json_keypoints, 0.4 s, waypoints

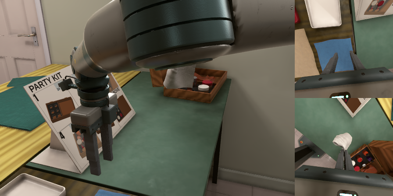R 541 -236 262, 4 -6 -100, 63 -77 7, 4. L 568 394 151, 0 0 -100, 2 -100 0, 50. Base. Camera 241 854 558, 37 -84 -39, -92 -39 -3
{"right": {"points": [536.5, -229.4, 381.7, 534.0, -227.1, 261.2, 549.0, -245.4, 262.8]}, "left": {"points": [568.6, 394.2, 271.1, 569.2, 359.4, 151.0, 567.7, 429.6, 151.2]}, "base": [0.0, 0.0, 0.000]}

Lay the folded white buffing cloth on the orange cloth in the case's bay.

{"right": {"points": [538.1, -390.6, 380.8, 537.2, -391.6, 260.1, 547.1, -414.8, 262.9]}, "left": {"points": [568.5, 393.5, 271.2, 569.1, 358.9, 151.1, 567.6, 429.1, 151.4]}, "base": [0.2, -0.2, 0.000]}
